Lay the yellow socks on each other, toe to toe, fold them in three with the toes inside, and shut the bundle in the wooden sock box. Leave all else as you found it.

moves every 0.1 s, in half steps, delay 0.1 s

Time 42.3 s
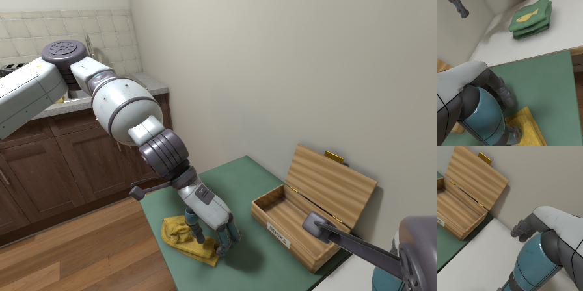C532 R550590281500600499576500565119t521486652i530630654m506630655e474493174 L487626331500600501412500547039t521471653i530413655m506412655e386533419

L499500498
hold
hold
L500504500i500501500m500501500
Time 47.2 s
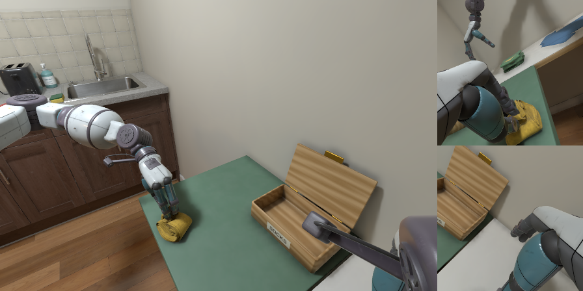C532 R550590281500600499576500565119t521486652i530630654m506630655e474493174 L456625356528590467442543569000t522457653i531439655m509441654e324575435

hold
Lt503468487i498520490m498508495
Lt501488495i499500498m498492499
Lt500512500i500477501m498472502
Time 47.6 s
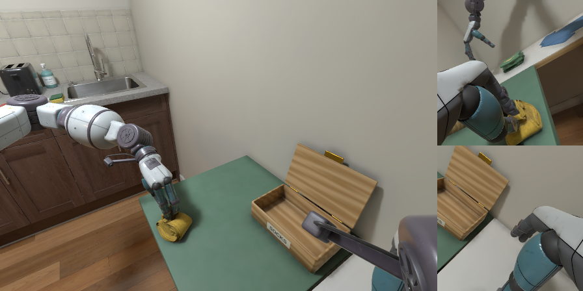C532 R549590281500600499576500565119t521486652i530630654m506630655e474493174 L456625356527590467442543569000t522457653i530438655m507441653e324575435

Lt500522501i500473500m499468502
Lt500526502i500475500m499476501
Lt500514501i500485499m500488499
Lt500504500i500494500m500496500
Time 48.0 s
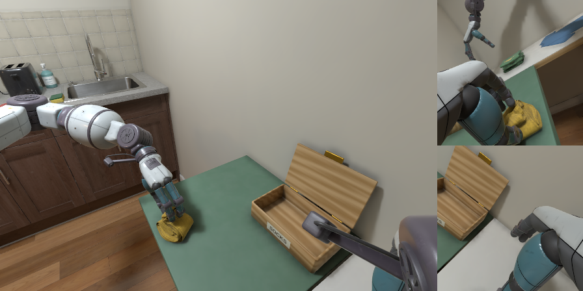C532 R550590281500600499576500565119t521486652i530630654m506630655e474493174 L456625356527590467442543569047t522477653i530410655m506409655e324575435

Lt500499500i500498500m500499500
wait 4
L497494505503500503500
L487484513508500507500
L484472518512498511500
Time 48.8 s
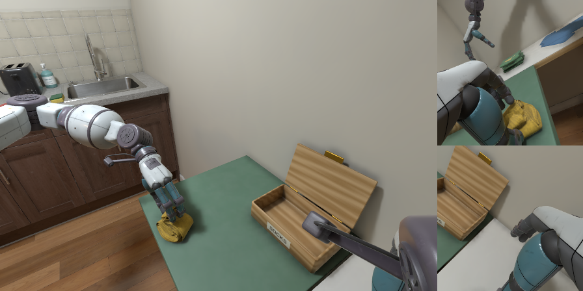C532 R550590281500600499576500565119t521486652i530630654m506630655e474493174 L456624356527591468441542569050t522477653i530407655m506407655e324575435

L482460519517498515500
L494458505522502518500e531428501
L510464484528508521500
L527480463528510521500
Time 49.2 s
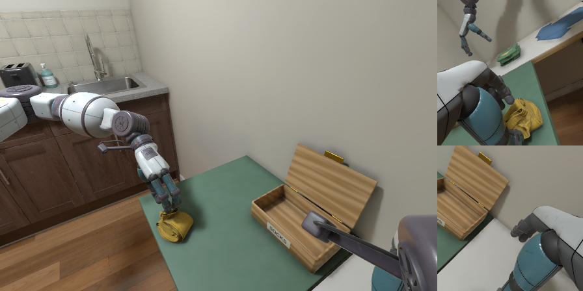C532 R549590281501600499576500565119t521486652i530630654m506630655e474493174 L453618360518596478438528573050t522477653i530407655m506407655e324565435

L538498451523512520500
L540510450521512516500e613454491
L536512456518512513500e606458484
L524508466512508508500e573466485
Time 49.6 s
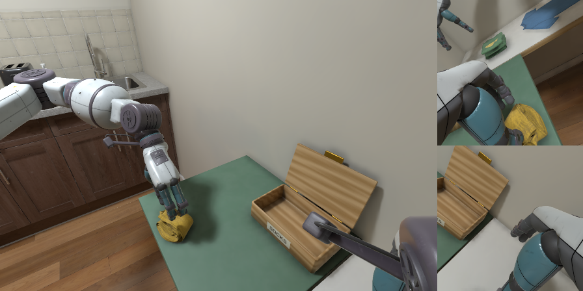C532 R550590281500600499576500565119t521486652i530630654m506630655e474492174 L459617353504600494442507581050t522477653i530407655m506407655e346553434

L512504483505504503500e535486492
hold
hold
hold
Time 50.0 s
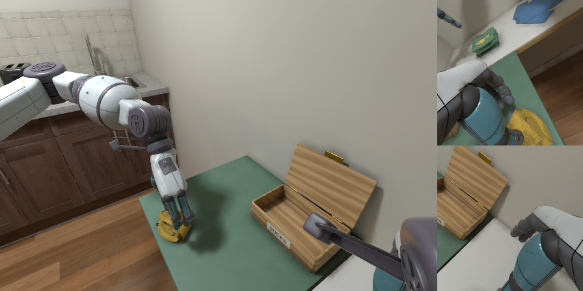C532 R550590281500600499576500565119t521486652i530630654m506630655e474493174 L462618348499600500445499583050t522477653i530407655m506407655e355549433

L500500503499488498500
L498500507497476497500
L496498511497466497500
L496498514497462497500
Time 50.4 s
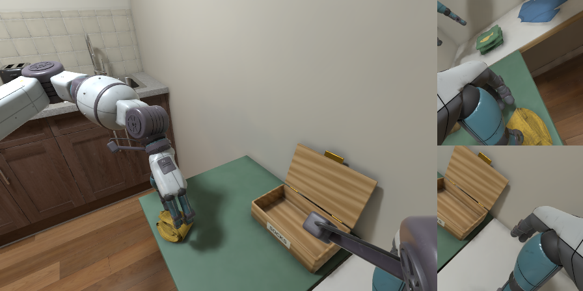C532 R550590281500600499576500565119t521486652i530630654m506630655e474493174 L462618349500600499438501579050t522477653i530407655m506407655e353548433

L496498511497468497500e469476499
L498500507497476497500e474480500
L500500503499486498500
hold
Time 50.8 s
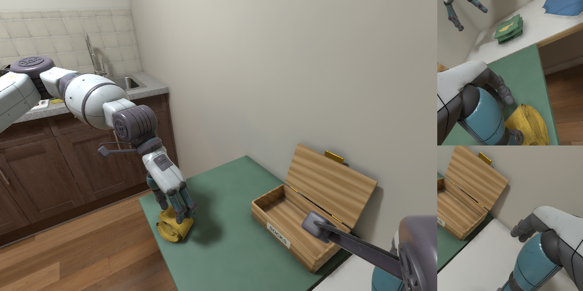C532 R549590281500600499576500565119t521486652i530630654m506630655e474493174 L461618351503600498422503563050t522477653i530407655m506407655e347544433

hold
hold
L500520503t500496500i500504500m500504500
L500540503t500494500i500505500m500505500
L500556503502500499500i500505500m500505500
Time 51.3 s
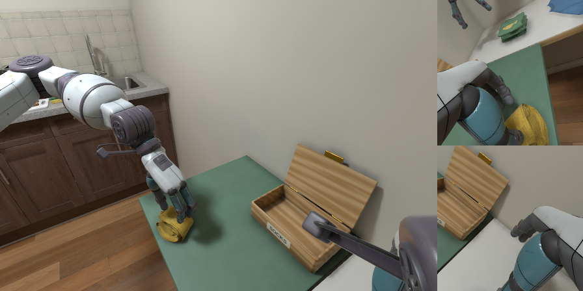C532 R549590281500600499576500565119t521486652i530630654m506630655e474493174 L461619351503600498421504561049t522477653i530407655m506408655e347544433

L501554502t500495500i500505500m500505500e508520504
L500542500t500496500i500505500m500505500e507512502
L500526500t500496500i500505500m500505500e506508501
L500514500t499496500i500505500m500505500e501506502
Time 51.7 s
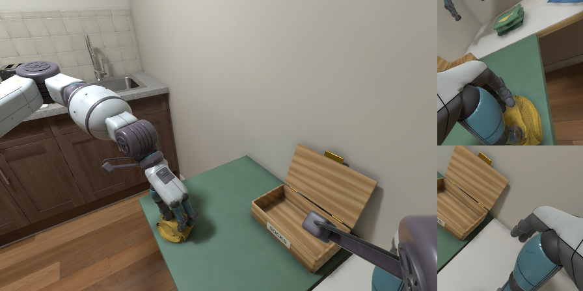C532 R550590281500600499576500565119t521486652i530630654m506630655e474493174 L461629352503600498421504561036t522470653i530414655m506414655e349549433

L500512500t499495500i500505500m500505500e503504500
Lt500494500i500505500m500505500
Lt500494500i500506500m500505500
Lt500499500i500506500m500505500
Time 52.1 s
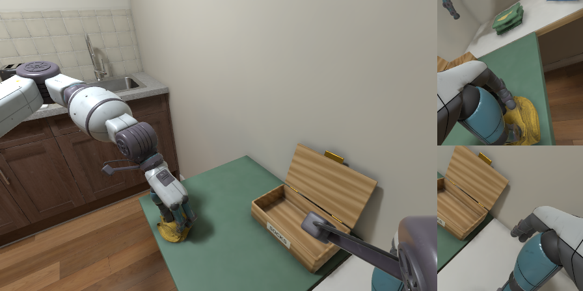C532 R549590281501600499576500565119t521486652i530630654m506630655e474493174 L461630352503600499421503561028t521468654i530419655m506420655e349549433

Li500506500m500506500
Li500507499m500506499
Li500507499m500506499
Li500507500m500506500
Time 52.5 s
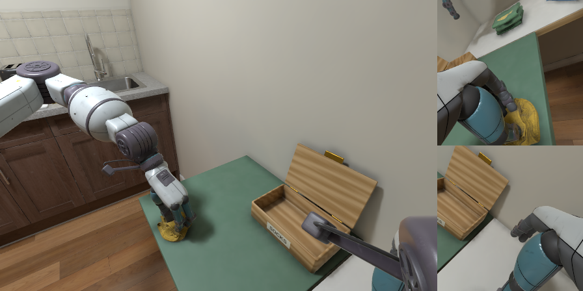C532 R549590281501600499576500565119t521486652i530630654m506630655e474493174 L461630352503600499421503561022t521468654i530425655m506425655e349549433

Lm500505500
Li500506500m500506500
Li500508499m500506499
Li500508499m500507499
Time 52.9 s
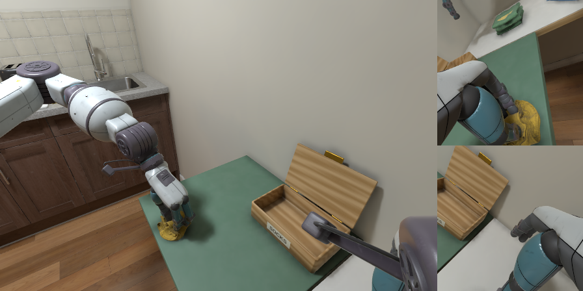C532 R549590281501600499576500565119t521486652i530630654m506630655e474493174 L461630352503600499421503561017t521468654i530431656m506430655e349548433

Lm500507499
Lm500506499
Lt500490498i500505498m501502498
Lt501485497i499507497m501503498
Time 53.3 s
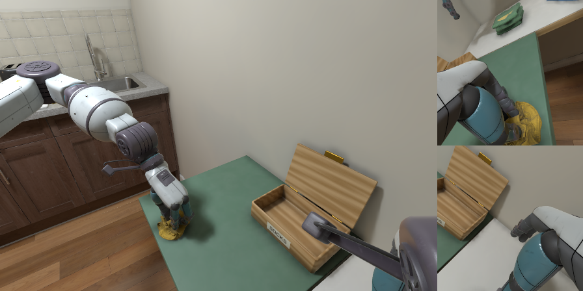C532 R549590281501600499576500565119t521486652i530630654m506630655e474493174 L461630351503600499421503561011t521468654i530437655m505436655e349549433

Lt501482496i499509496m501504497
Lm500505498
Li500508497
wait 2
L498480501500500503500
